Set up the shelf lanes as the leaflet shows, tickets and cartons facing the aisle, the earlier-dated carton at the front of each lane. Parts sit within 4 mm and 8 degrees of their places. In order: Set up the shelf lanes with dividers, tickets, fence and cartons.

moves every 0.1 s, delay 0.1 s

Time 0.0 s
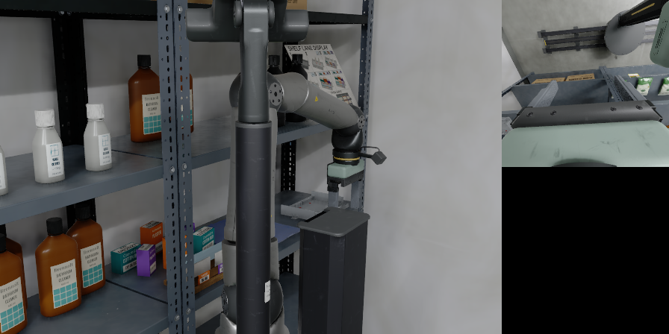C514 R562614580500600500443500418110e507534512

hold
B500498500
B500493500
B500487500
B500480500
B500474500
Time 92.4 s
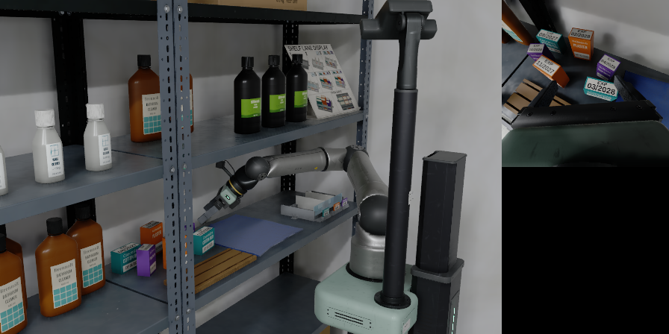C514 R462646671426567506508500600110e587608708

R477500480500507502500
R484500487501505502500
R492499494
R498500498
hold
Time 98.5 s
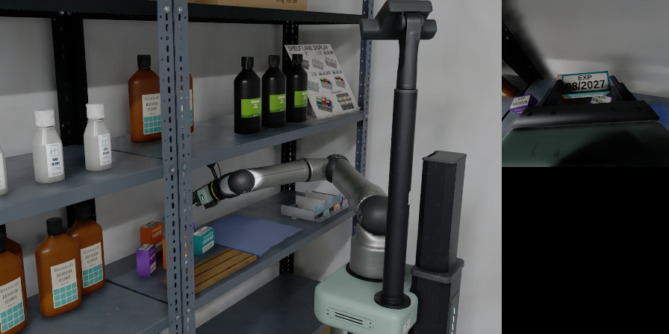C514 R447639683414539532534500594089e577616708

R544500533499506498500
R544499533499506498500
R544498532499505497500
R545497532499505497500e549492491
R545497533499505498500
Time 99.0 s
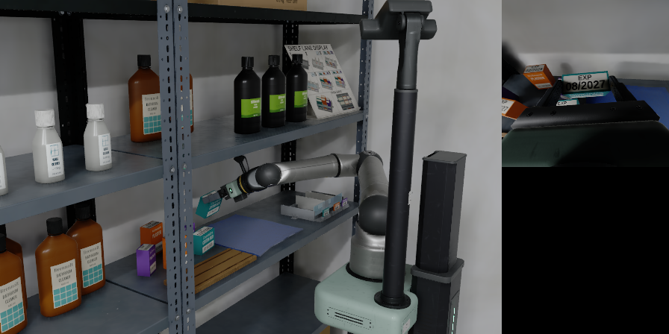C514 R472639702420544540545500590089e604612708

R543498533499504498500
R543499533499504498500
R543500533498504498500e544493481
R544500534498503498500e541495479
R543500534499502498500
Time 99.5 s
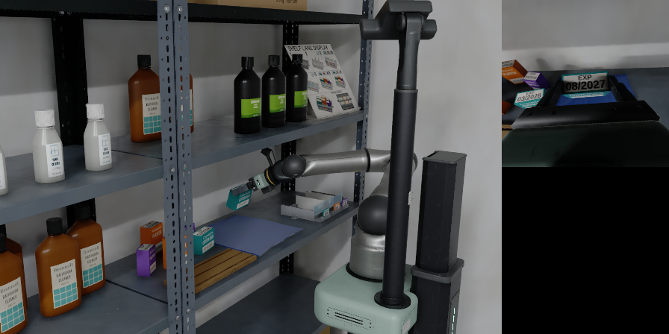C514 R496638721425548545552500586089e630608699

R543501534499502498500
R542503534499502498500
R542503535499502498500e526489478
R542502535499502498500e521490480
R542503535499502498500e516486481
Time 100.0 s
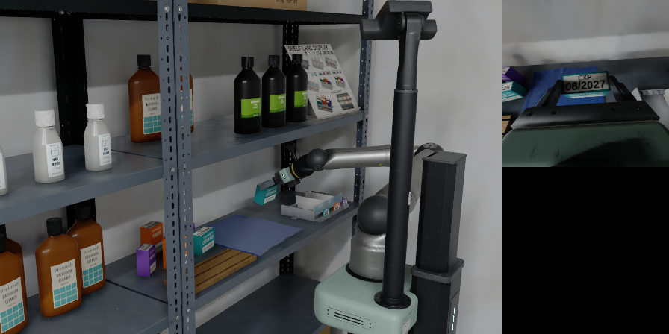C514 R520639740428552547555500584089e648602687

R542504534498501498500e513491484
R542504535498501497500e512504490
R542506535497501495500e511516496
R541509534496501494500
R538512532495501493500
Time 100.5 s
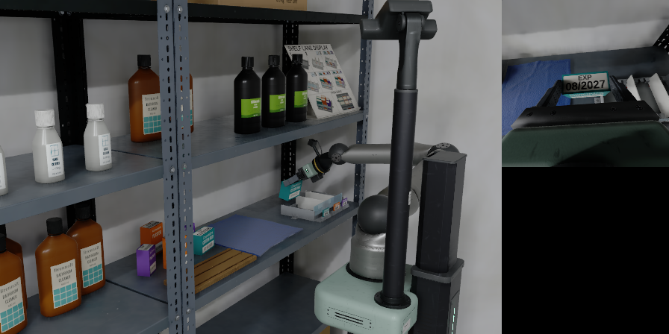C514 R543642759433558547557500582089e656602680

R534514529495500492500
R526514522495500492500
R518510515496500494500
R508505507498500496500
R502502502
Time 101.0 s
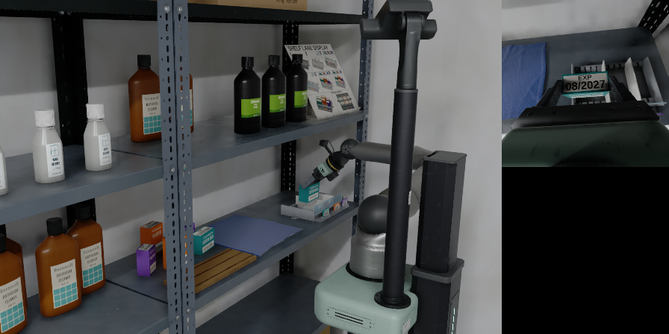C514 R559648773441570541557500582089e655608683

hold
hold
R500508501
R500516501
R500521501
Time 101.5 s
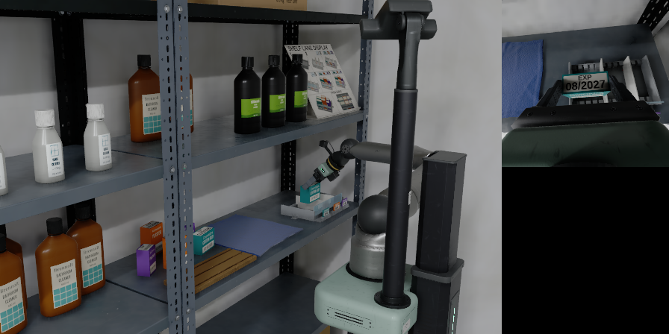C514 R560650774442571541557500582089e654608683

R500521500
R500521500
R500519499
R500513499
R501508500499500500519
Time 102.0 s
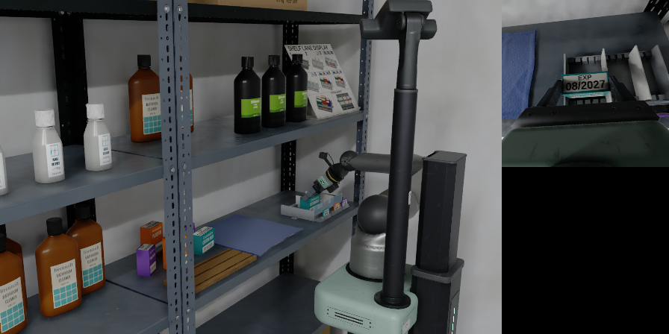C514 R560661774442571541557500582089e655613684

hold
R500501500
hold
hold
hold
Re502511500
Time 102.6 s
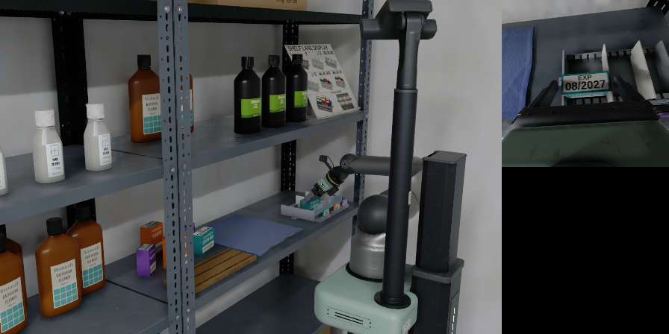C514 R560664774442571540557500582108e655614684

Re503523500
Re502531501
Re501533502
hold
R499500500
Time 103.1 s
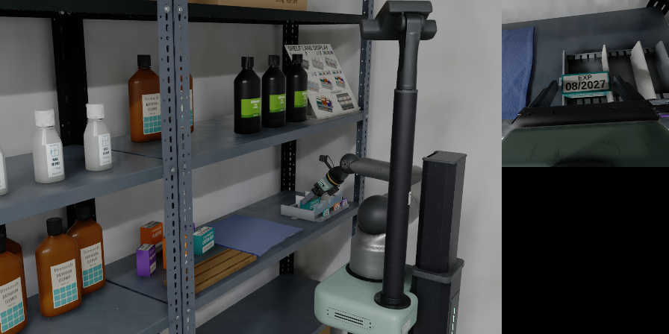C514 R560664774442571540557500582108e656627685

hold
hold
hold
R500489500
R499480499
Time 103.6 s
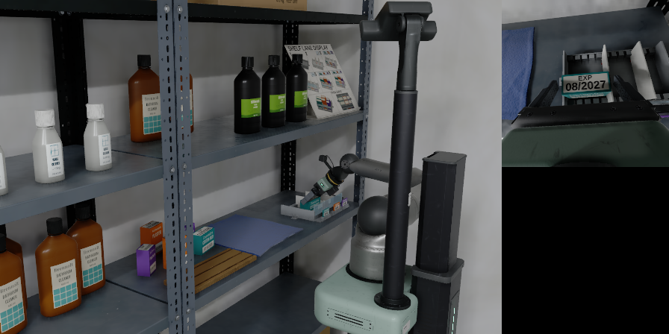C514 R560663774442571540557501582108e655627685

R490483492501501500500
R478491484
R467494477500501500500e493487505
R460495472e491488507
R457497470500501500500e488486509
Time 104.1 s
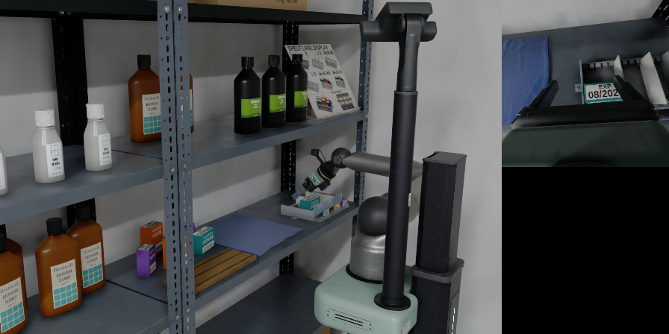C514 R549656766443571541558500581108e654620686

R457498469500502501495e484485511
R457499469e482488512
R457498469500501500493e479490514
R457498469500501500500e476490515
R456499469500501501493e472491516
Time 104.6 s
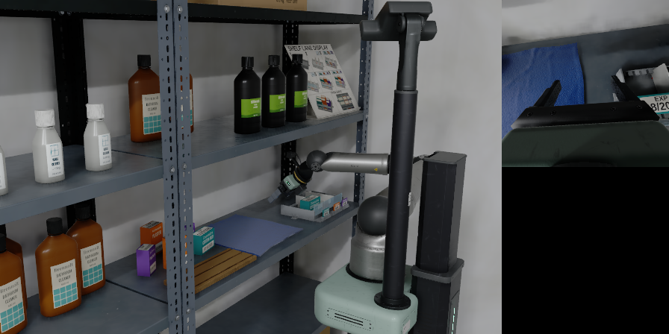C514 R525655749443570543561500580096e645613692

R457500468500501500500e469495517
R457499468501501500492e467496517
R457499469501502501500e463497517
R457499469500502501497e459497516
R457499469e456496514
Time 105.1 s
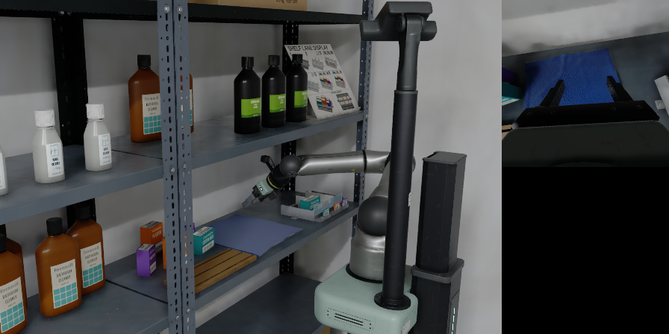C514 R501654731444569545563500578078e627610701

R457499468500501500500e453497513
R457499469e452498511
R457499469500501500500e450498508
R457499469500502500500e449497505
R457500469e446497501
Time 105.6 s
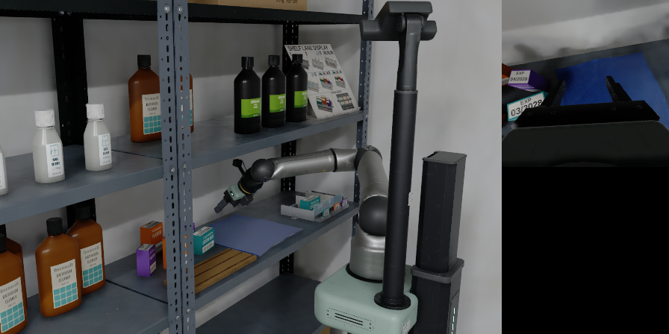C514 R477654713445569546565500576078e600608707

R457501468500501500500e447497498
R458500469500502500500e447499495
R460500471e449500492
R464501473500501499500e454500490
R472501479500501499500
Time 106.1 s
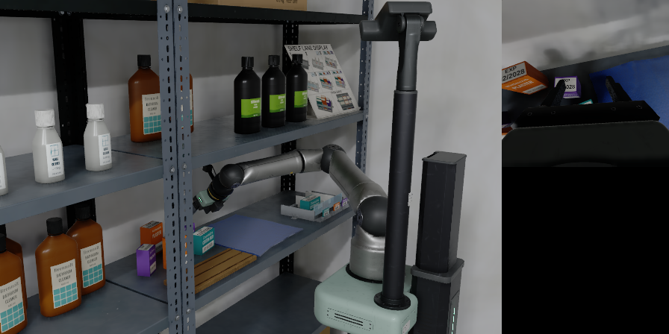C514 R454654696447570548567500574078e571607705

R481502486499501500500
R491501493
R497500498500500500500
hold
hold
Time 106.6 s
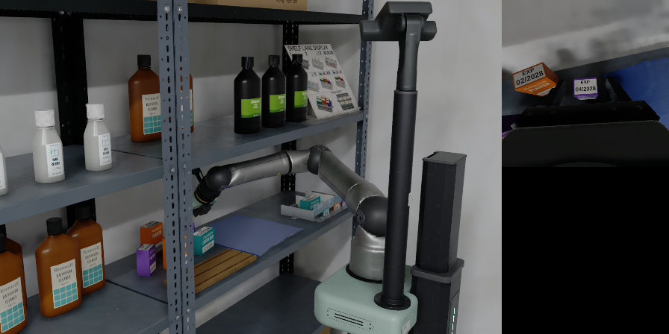C514 R447655691448570548568500574078e559607702

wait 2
R501505499
R501511498
R500514499
R500515499
R500512500
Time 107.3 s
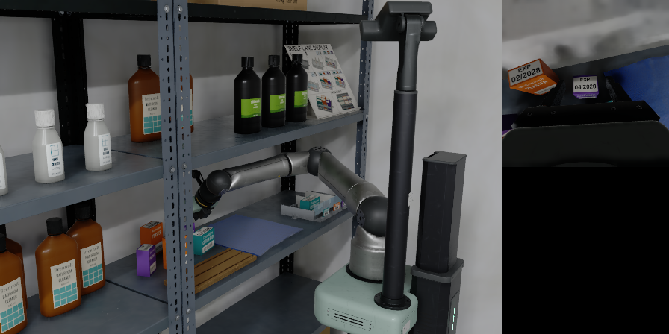C514 R447658691448570548568500574078e559609702

R500508500
hold
hold
R500500500500500500466
hold
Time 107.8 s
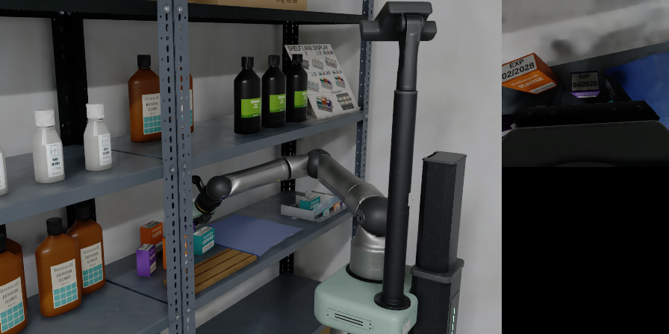C514 R447662690448570548568500574078e559611702

hold
hold
hold
R500497500
R500495500500500499490
R500493500
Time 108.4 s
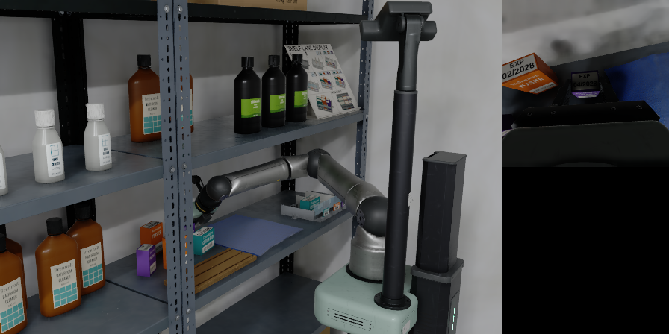C514 R447662690448570548568500574051e559610702

R500493500e502500501
R500495500
hold
hold
hold
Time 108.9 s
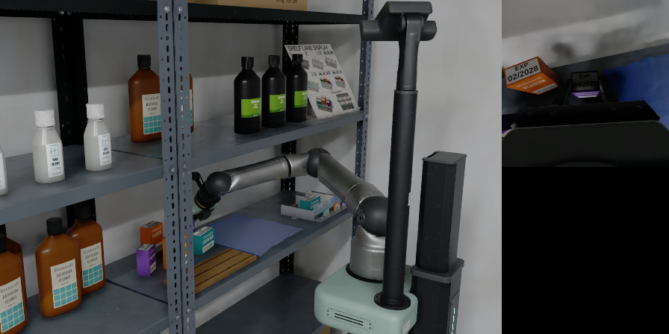C514 R447659690448571548568500574050e559610702

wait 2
R508496512500499501500
R516493525501499502500
R525491535501499502500
R530492539501499502500e546500510
R536492541501499502500e549502508
